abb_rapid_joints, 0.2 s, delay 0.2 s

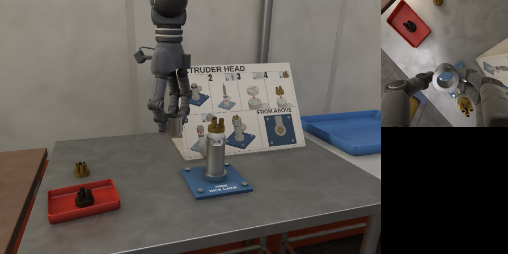R joints 130 8 -128 89 -58 40 -135, 819 32 181, 0 1 -100, 57 -82 -1, 45, tips 0 -33 176, 15 34 178, -15 34 178. Torso joints 519. Camera 208 360 401, 80 -51 -33, -53 -85 1
MoveAbsJ [130.0,7.9,-128.4,89.2,-58.1,39.5,-135.3], vmax, fine, tool0;
g_MoveTo 45.0;
Set_thumb [0.0,-33.4,176.0];
Set_index [15.2,33.9,178.0];
Set_middle [-15.2,34.4,178.1];
Set_torso [519.2];

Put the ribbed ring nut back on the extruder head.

MoveAbsJ [137.5,11.5,-132.4,93.6,-56.6,44.3,-151.8], vmax, fine, tool0;
g_MoveTo 30.5;
Set_thumb [0.0,-3.6,164.7];
Set_index [15.2,11.6,171.3];
Set_middle [-15.2,9.7,170.6];
